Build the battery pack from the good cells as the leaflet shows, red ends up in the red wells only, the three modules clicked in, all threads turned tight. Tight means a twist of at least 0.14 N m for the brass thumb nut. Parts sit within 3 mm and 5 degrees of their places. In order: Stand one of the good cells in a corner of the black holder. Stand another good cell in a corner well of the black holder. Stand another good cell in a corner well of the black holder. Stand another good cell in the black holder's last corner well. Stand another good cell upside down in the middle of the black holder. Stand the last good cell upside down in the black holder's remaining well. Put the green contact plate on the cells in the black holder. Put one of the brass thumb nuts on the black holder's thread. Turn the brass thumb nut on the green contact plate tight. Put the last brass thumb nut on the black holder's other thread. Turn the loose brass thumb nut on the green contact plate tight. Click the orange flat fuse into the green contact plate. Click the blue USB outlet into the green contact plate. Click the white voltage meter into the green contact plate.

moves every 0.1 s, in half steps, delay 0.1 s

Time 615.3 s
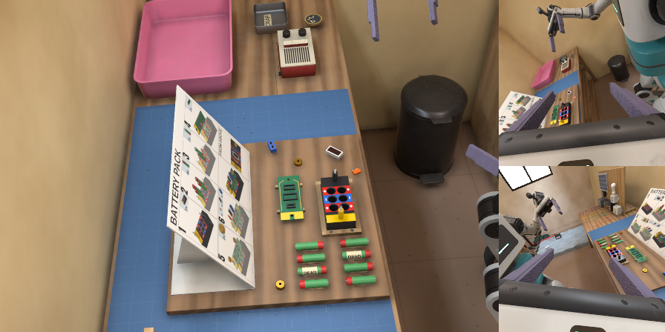C548 R570725553498541409412542521128e632738634 L601732458477545586591541503128e665758389

hold
B505500504
B518500515
B534501528
B546502538
B550502542
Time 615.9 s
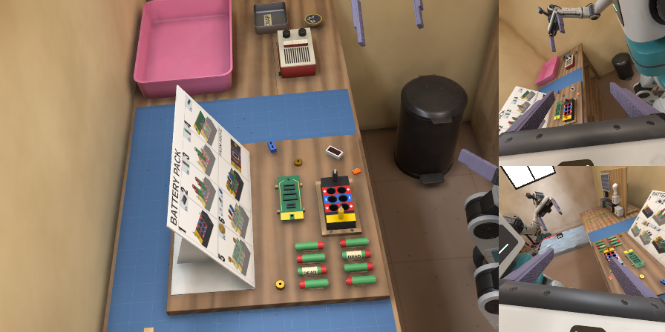C548 R558725548503541409411542516128e619738633 L594732455471545585591541509128e663758389

R499500498 B547501539
B538501531
B523501519
hold
hold
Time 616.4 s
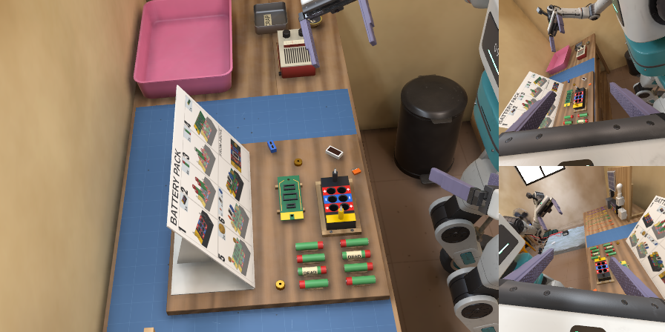C548 R533726535514541410410542505128e582738626 L580732447462545581589541519128e657758390

hold
hold
hold
hold
L497506502497510507460
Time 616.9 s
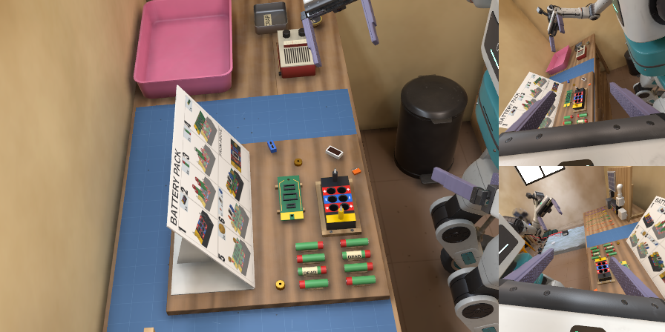C548 R535725536513541410409542506128e582738626 L582732447462545581589541519128e657758390

L488516507492524514460
L474530511485540526460
L461546517478552541500
L443562521473554556460e452472475
L429572525470550570460e454474482
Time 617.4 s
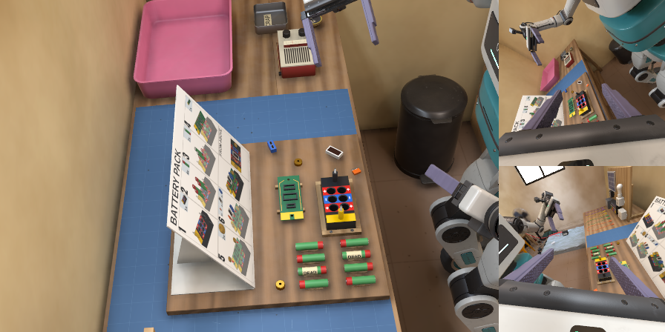C548 R535725536513541410409542506128e582738626 L575740450479548585576563483088e649754386

L419580524466542575460e458486488
L410584525465534578460e464496494
L405586525462526575460e465502500
L404586524460520572474
L403584522455514568500
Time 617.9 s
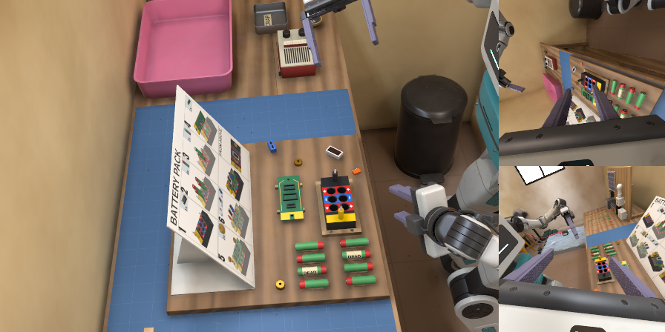C548 R535725536513541410409542506128e582738626 L551763457471560575510579440048e637750383

L402586520449508562500
L404584519444502553500e447536525
L407578517443494544500e437556543
L414572513444484532500e426554552
L421566509446472519500e413544561
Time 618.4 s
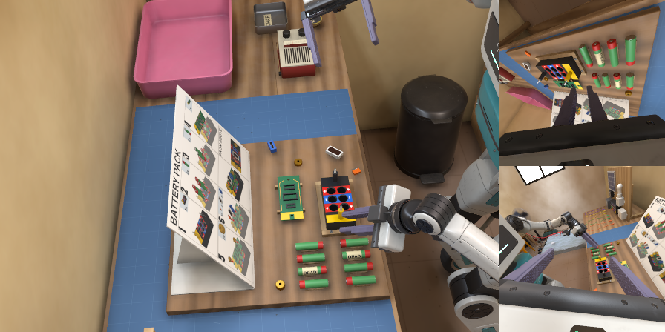C548 R535725536513541410409542506128e582738626 L526787462443571542477535409023e624758389

L433554506453466512500e413542572
L450544503464464506500
L471532502476470503500
L485518502489482502500e472512531
L496508500
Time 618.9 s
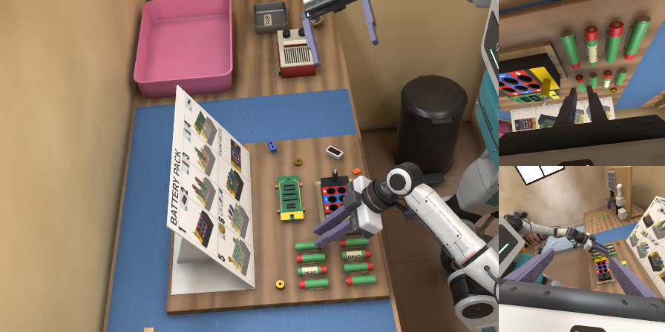C548 R535725536513541410409542506128e582738626 L512800463433574499501500400023e604769407

L499504498500498500500
hold
hold
hold
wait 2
L502500503
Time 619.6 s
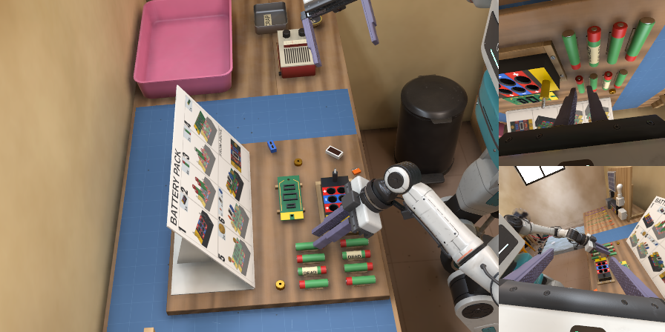C548 R535725536513541410409542506128e582738626 L512801463433574498503500400023e603769407

hold
hold
hold
L498504501
L498508501
L498514501e498490492
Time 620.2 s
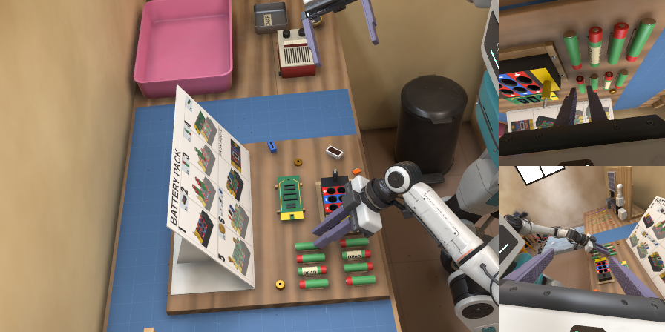C548 R535725536513541410409542506128e582738626 L512801463433574498503500400023e603770408

L500518500e494484487
L499518498499502498500e494486487
L500518500e495488489
L500514500e496488490
L502510499e499492494
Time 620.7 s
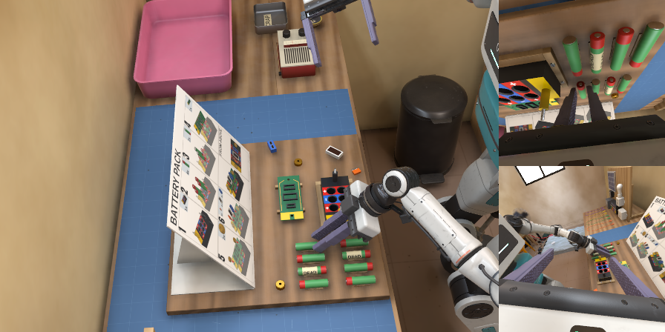C548 R535725536513541410409542506128e582738626 L512806463433575498502500400023e601767405

Le498496497
hold
hold
hold
L500500500500500500476
hold
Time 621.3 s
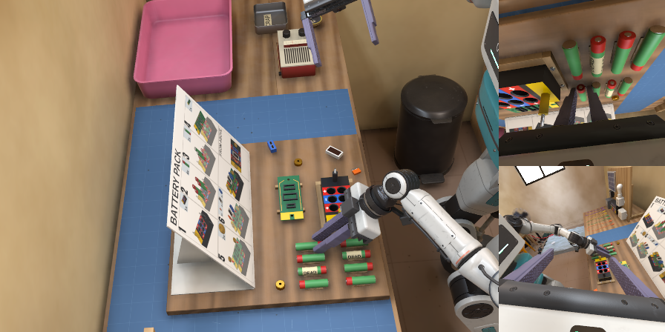C548 R535725536513541410409542506128e582738626 L512807463433575498502500400023e601765404

hold
hold
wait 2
L500496500
L501490502
L501472506510494501500
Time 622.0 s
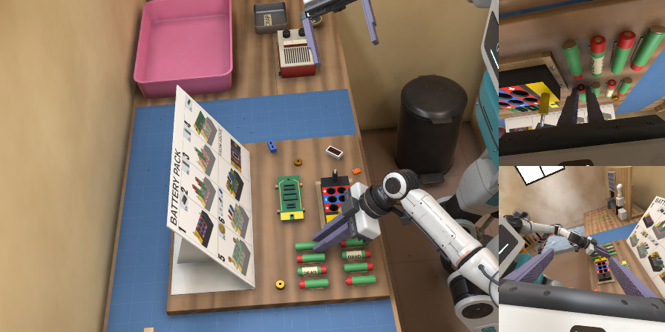C548 R535725536513541410409542506128e582738626 L512807463434575498502500400016e601765404

L501452513524488501500
L506438525544480499500
L510432539565468495500
L512436547579460487500e515522512
L514446553587458477500e517530520
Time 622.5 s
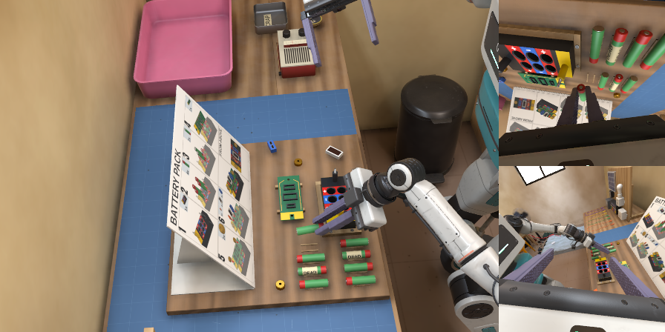C548 R535725536513541410409542506128e582738626 L513793469434574512519532407016e602765404

L516458553588458467500e512532528
L516466553584458458500e506534536
L517474551579458449500e497534544
L520482551574458441500e491530550
L521490550566460431500e484524554
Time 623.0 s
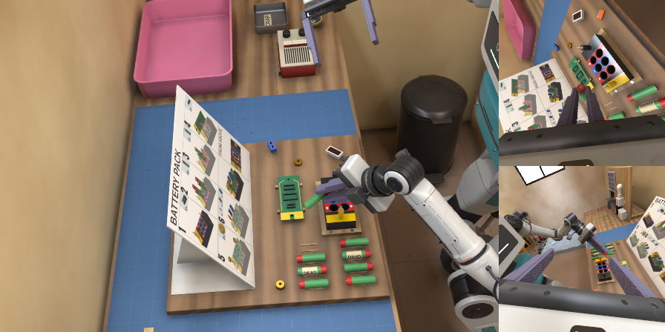C548 R535725536513541410409542506128e582738626 L518782483447571547566569471016e604774413

L520498548559462424500e481520556
L519510542548466429500
L516522534534474437500
L513524525521482454500
L507520515510490475500
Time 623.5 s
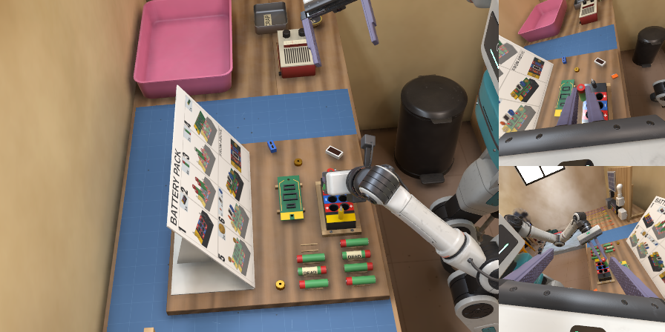C548 R535725536513541410409542506128e582738626 L523783495474567569596513524016e599779426

L503514505504496491500
L501506502501498497500
hold
hold
L499502498
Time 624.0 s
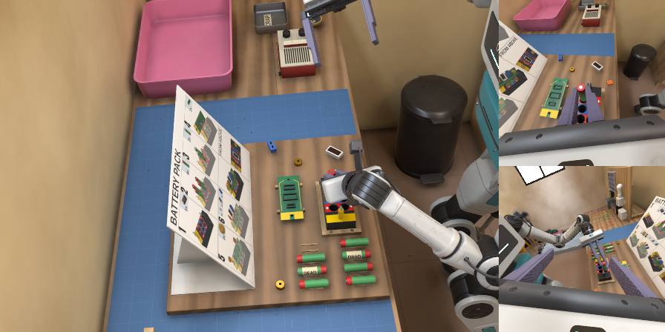C548 R535725536513541410409542506128e582738626 L524786497478567571596500529016e599780428

L499506498
L499516498501502497500
L502526499
L500532500500500500500e516512507
L500534500
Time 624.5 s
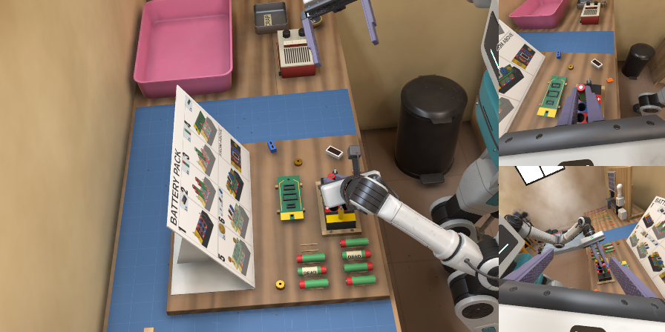C548 R535725536513541410409542506128e582738626 L524790497480567572596499528016e600780428

L500528500
L499520498
hold
hold
hold
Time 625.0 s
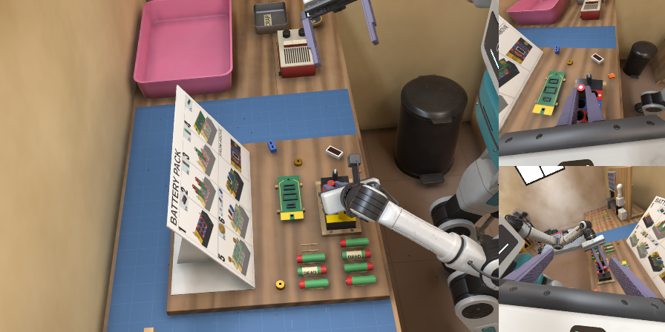C548 R535725536513541410409542506128e582738626 L524796497479567571596499529016e603782429

L500500500500500500510
L500500500500500500508
hold
hold
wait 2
L500496500
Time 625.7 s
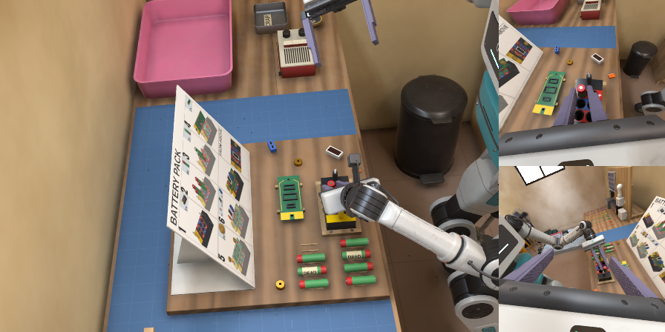C548 R535725536513541410409542506128e582738626 L524796497479567571596499529024e603782429

L500490500
L501478497501500497500
L501462494500500493500
L504452483499496479500
L507454465497494457500
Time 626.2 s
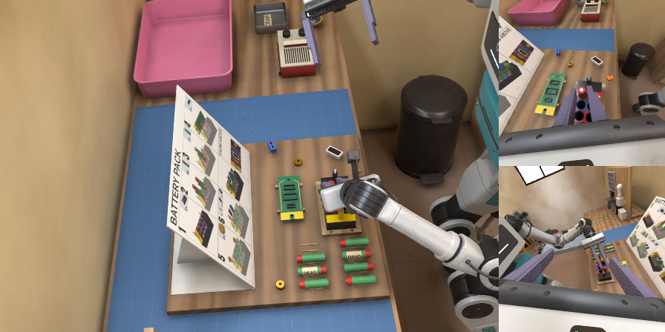C548 R535725536513541410409542506128e582738626 L524791496481567571596497529024e600780428

L509464445489488436500e425428469
L512476427477482420500e419394444
L510490409463472417500e426376440
L508502399448466424500e436376457
L507514393437458435500e450386472
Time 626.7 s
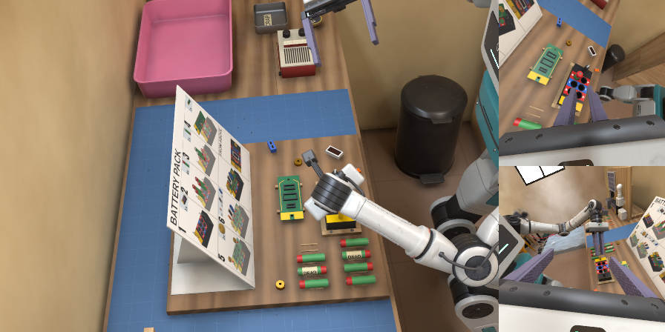C548 R535725536513541410409542506128e582738626 L527783480516579559572450548024e581758418

L504524387426452452500e466396479
L499536388426448471500e482414478
L496550390428446490500e498432471
L496558402440450502500e510462470
L496560425458460507500e516494476
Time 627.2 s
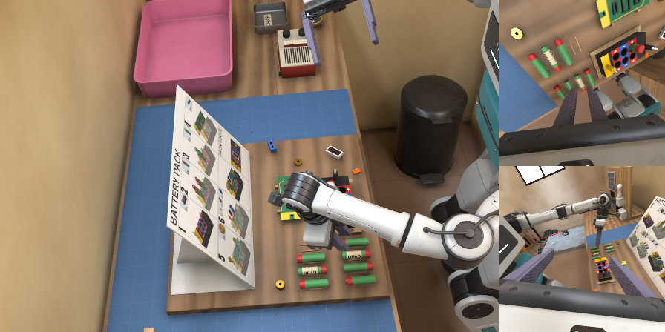C548 R535725536513541410409542506128e582738626 L527791450534593515518478596024e574732411

L498550454475474508500e513506483
L499532479489488505500
L499516494
hold
hold
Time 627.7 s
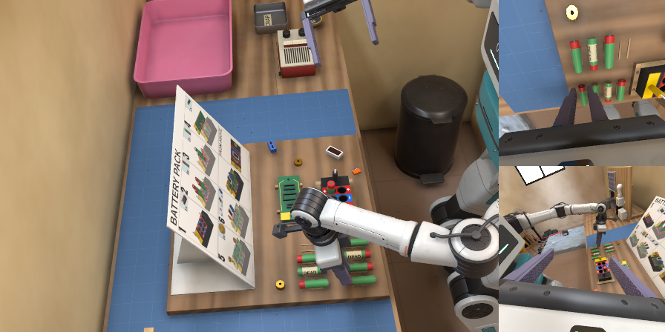C548 R535725536513541410409542506128e582738626 L527802438528596501497500600024e576732407

hold
L498504501
L498508501498500501500
L500514500
L500518500
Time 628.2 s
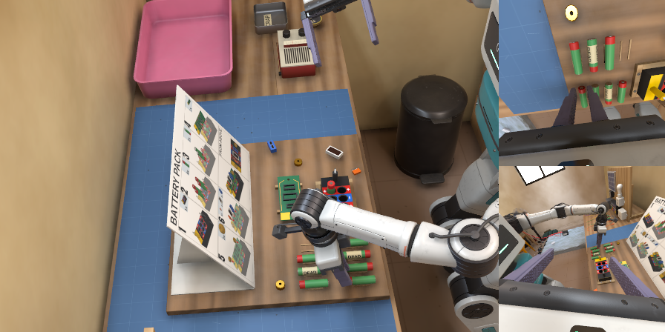C548 R535725536513541410409542506128e582738626 L526803438527596500497500600024e576732407

L500520500501502502500
L500518500
L500514500500500500500
L498510501
hold
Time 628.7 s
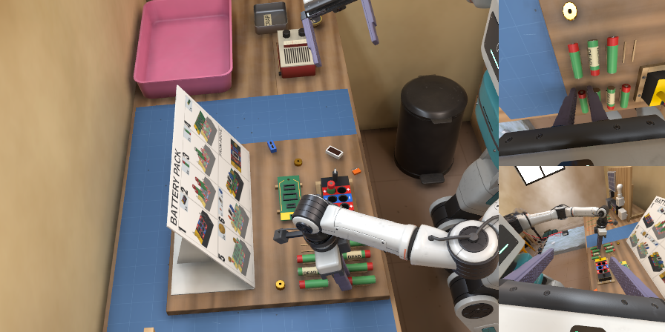C548 R535725536513541410409542506128e582738626 L526808438527596500498500600024e576734408

hold
hold
L500500500500500500475
hold
hold
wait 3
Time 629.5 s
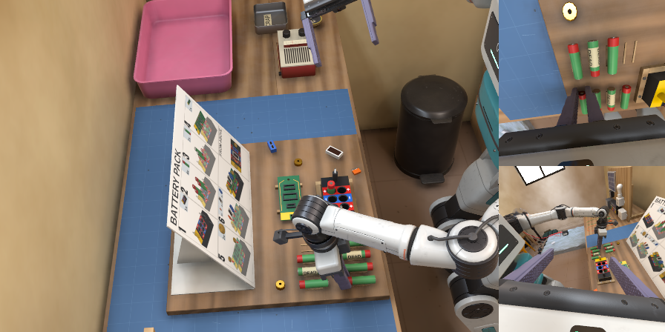C548 R535725536513541410409542506128e582738626 L526808438527596500498500600016e576734408

L500496500
L500488500
L500468500499502503500
L500444504500504507500
L497420511500510512500
L495398519503518520500
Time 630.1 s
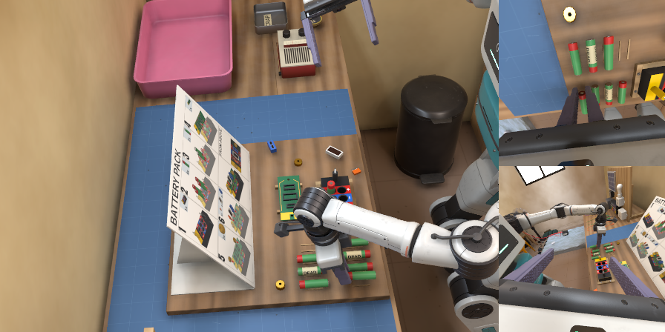C548 R535725536513541410409542506128e582738626 L526801439524597500499501600016e577731406

L493388530505528532500
L488386542508538544500
L486394558516548556500
L486406569524556563500
L490426579534562566500
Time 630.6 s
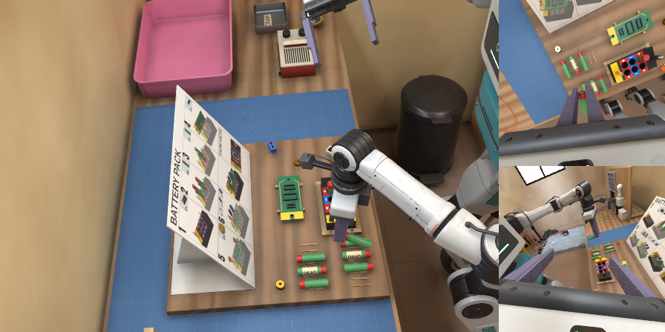C548 R535725536513541410409542506128e582738626 L523772449488599504530500595016e585722396

L492448587544566564500
L497472586549562557500
L499496575549554545500
L503512566546550537500
L502532557544542529500
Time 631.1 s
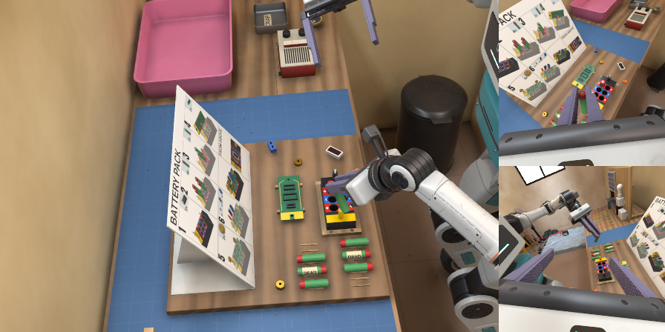C548 R535725536513541410409542506128e582738626 L522760471455569556577499563016e607727382

L503552550541536522500
L505566542538532519500e503600528
L504572530531526516500e504610540
L506572522522518510500e502588541
L504552514512510504500
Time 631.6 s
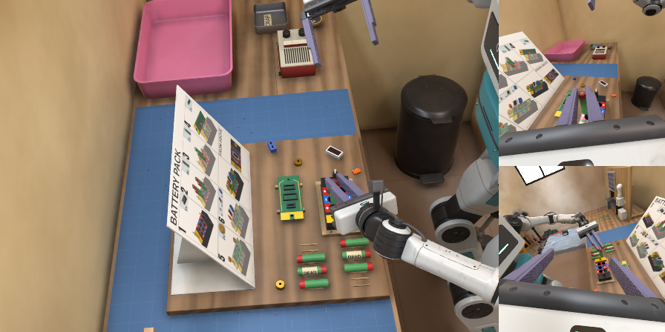C548 R535725536513541410409542506128e582738626 L523774484469533589594500533016e610748387

L502530508
L501512502
hold
hold
hold
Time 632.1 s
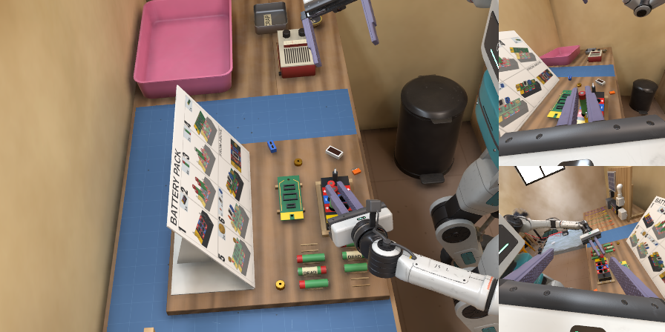C548 R535725536513541410409542506128e582738626 L524781485472528592596500529016e610755391

L500502500500502500500
L500508500
L500516500502500499500
L502522499
L500530500
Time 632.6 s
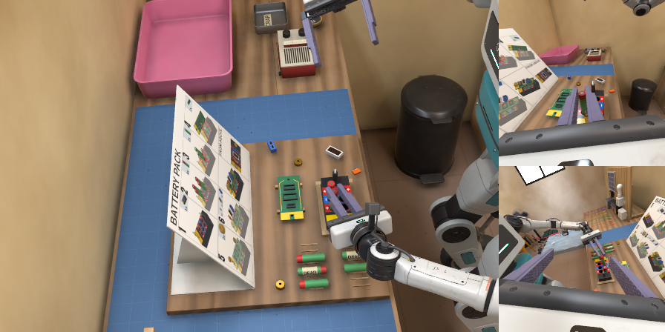C548 R535725536513541410409542506128e582738626 L524784485473527592596499529016e610756392

L500532500
L500526500
L500518500
L500510500
hold
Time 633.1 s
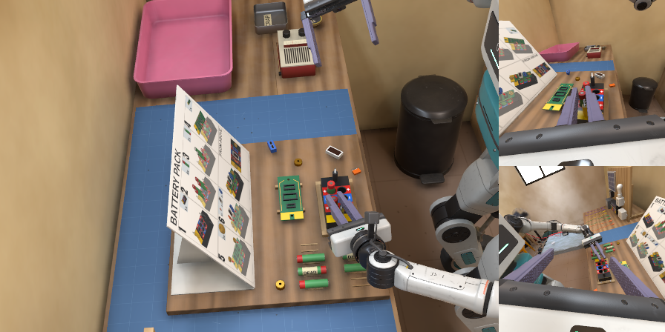C548 R535725536513541410409542506128e582738626 L524791485473527592596499529016e611759394

hold
hold
L500498500500500500510
L500500500500500500508
L500500500
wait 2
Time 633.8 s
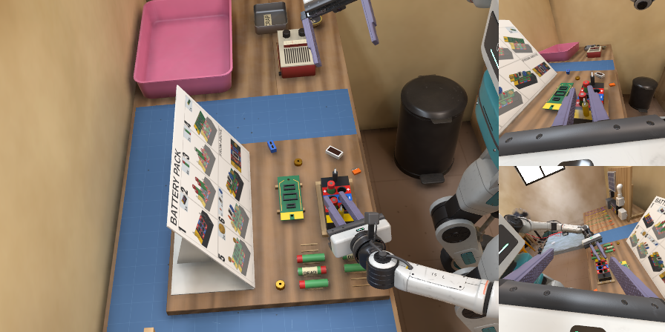C548 R535725536513541410409542506128e582738626 L524791485473527592596499529026e611759394

hold
L500496500
L500490500
L499478498497498499500
L497462495489490497500
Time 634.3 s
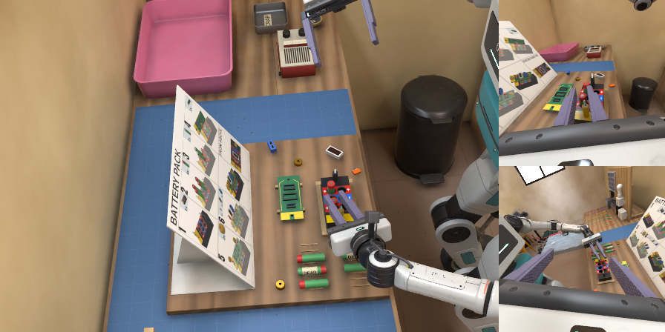C548 R535725536513541410409542506128e582738626 L524789485472528592596499529024e611759394

L495458489481482493500
L496466486474476488500
L495476484471472487500
L494478483473472486500
L496488482472470482500
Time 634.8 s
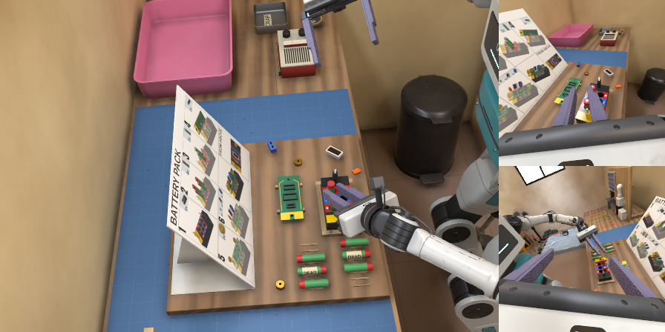C548 R535725536513541410409542506128e582738626 L523780482459549577588499548024e610742385

L496498479470468478500e472462501
L495502477472466477500e463470509
L496506474469462472500
L500514465463452459500
L503522458459442448500
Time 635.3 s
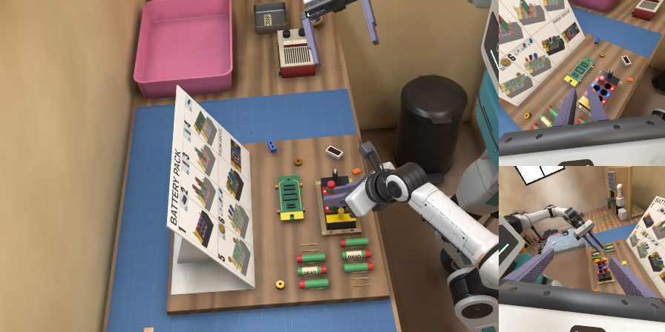C548 R535725536513541410409542506128e582738626 L522780476454577543567499574024e601733386

L508532460462436439500
L515542463469436434500
L518556468478440434500
L519564477486448438500
L515564486492460453500
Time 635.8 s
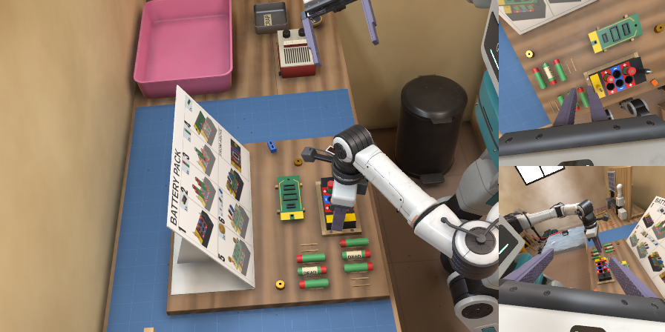C548 R535725536513541410409542506128e582738626 L525791465497600502515499599024e577732406

L511554491496472470500
L506538494498486485500
L501520497500496496500
L500508500
L500502500
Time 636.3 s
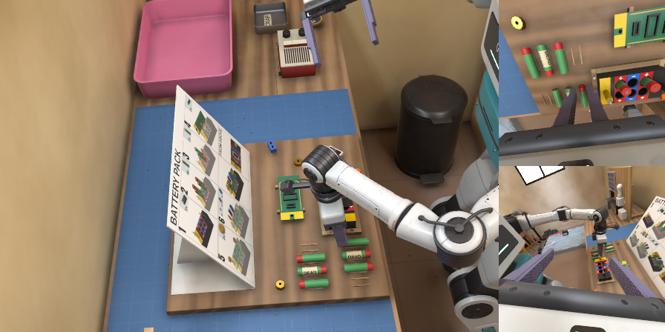C548 R535725536513541410409542506128e582738626 L527802464517598500497500600024e572736415

hold
hold
L498504501
L498508501502500499500
L500514500
L500518500
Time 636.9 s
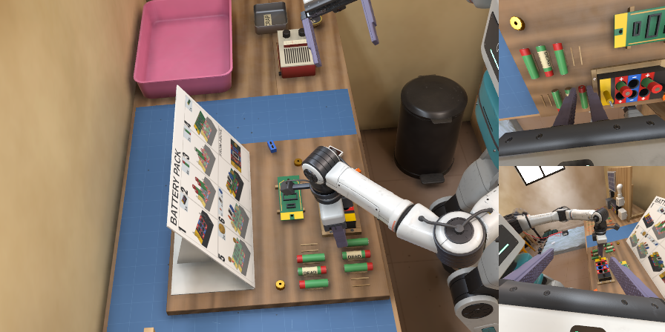C548 R535725536513541410409542506128e582738626 L527803464517598500497500600024e572737415

L500520500
L498518501
L498514501
L500510500
hold
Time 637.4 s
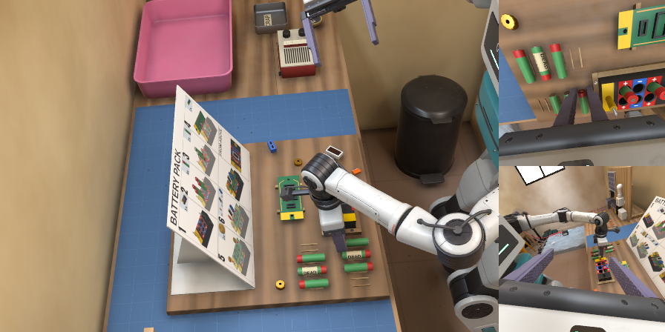C548 R535725536513541410409542506128e582738626 L527808464518598501497500600024e573739415

L500502500
hold
hold
L500500500500500500475
hold
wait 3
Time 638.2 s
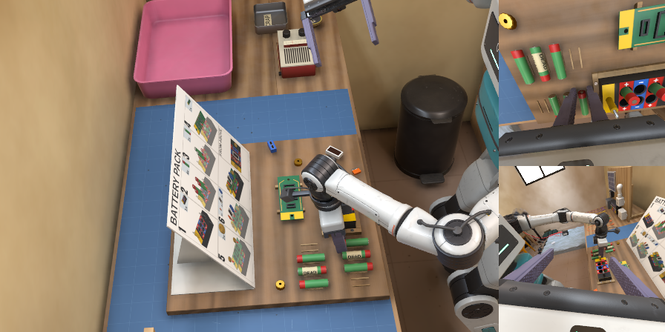C548 R535725536513541410409542506128e582738626 L527808464518598501497500600023e573739415

hold
L500498500
L500492500
L500480500
L502458503502502496500
L506434510506504491500
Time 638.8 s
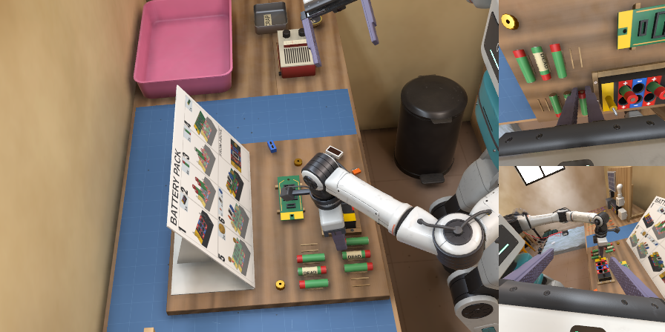C548 R535725536513541410409542506128e582738626 L527806464517598501497500600016e573738415

L510410520514510484500
L516394530526516477500e483448510
L520390544547520478500e493464500
L520394556566522485500e509496485
L517412562581520506500e532528457
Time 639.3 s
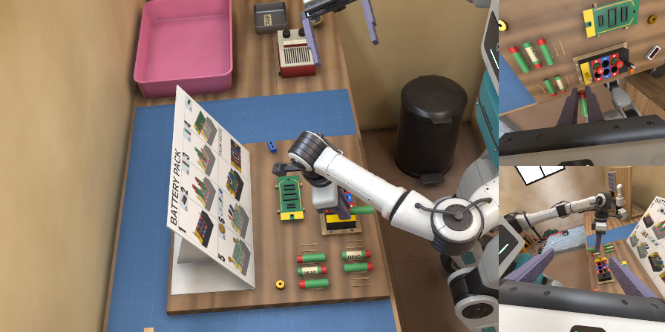C548 R535725536513541410409542506128e582738626 L530782471532593519507477597016e570729416

L512430565588512528500
L504448561582504550500
L499462555572496568500
L494476548557488582500
L492488540541482590500
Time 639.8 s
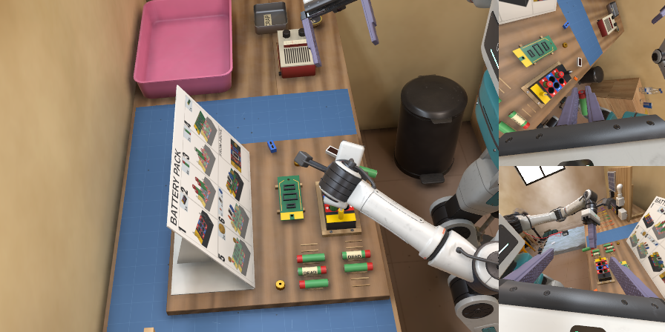C548 R535725536513541410409542506128e582738626 L532764487510564576538427557016e587741399

L490502534522476590500
L491512527508472586500
L496518521500476573500
L502524515495482553500e546536502
L501528513493484542500e546572526
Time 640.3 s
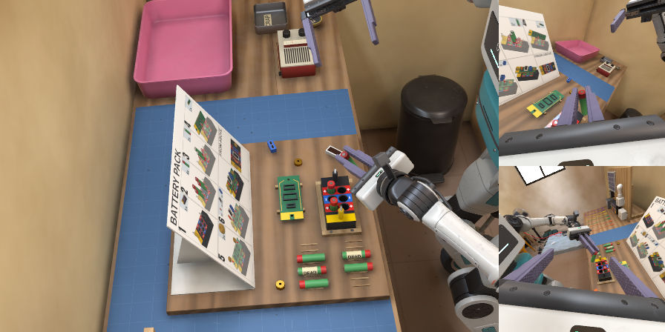C548 R535725536513541410409542506128e582738626 L530765496452534581573464558016e613749387

L498530513494482539500e559598546
L497540507491482536500e571606562
L498554504489482532500e577596572
L497554502491486520500e562566558
L498542501495494508500e535534535
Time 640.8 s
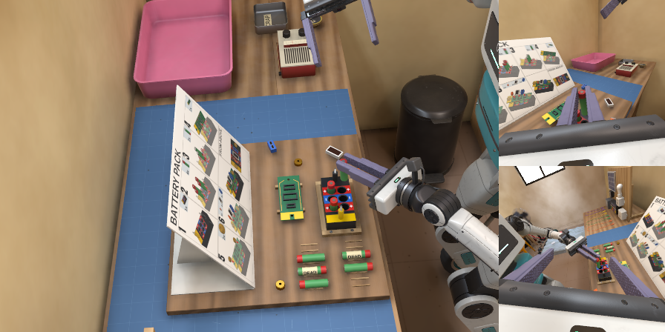C548 R535725536513541410409542506128e582738626 L530775499431519570570496571016e630773400

L500528500e517514516
L500518500e509508506
Le505504504
L500502500
hold
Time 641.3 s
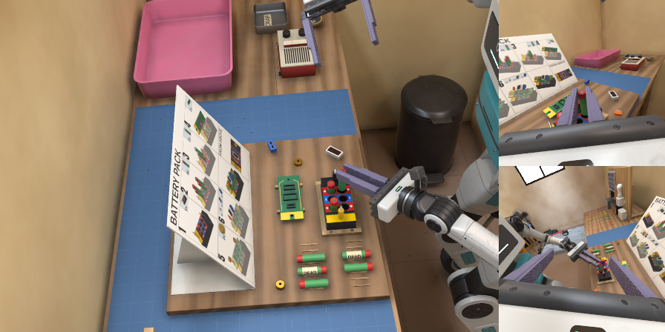C548 R535725536513541410409542506128e582738626 L529782499428518567569500573016e635778405

hold
L500502500
L500508500
L500516500502500499500
L500526500
L500532500
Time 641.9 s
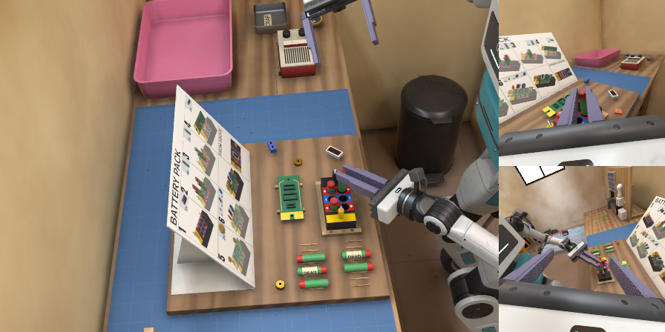C548 R535725536513541410409542506128e582738626 L529784499428518568569499573016e635778405

L500534500
L500528500
L500518500
L500510500
hold
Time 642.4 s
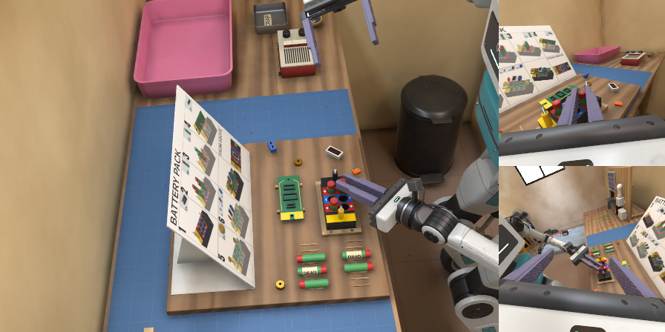C548 R535725536513541410409542506128e582738626 L529792499428518568569499573016e635778405

hold
hold
L500498500500500500510
L500498500500500500508
L500500500
hold
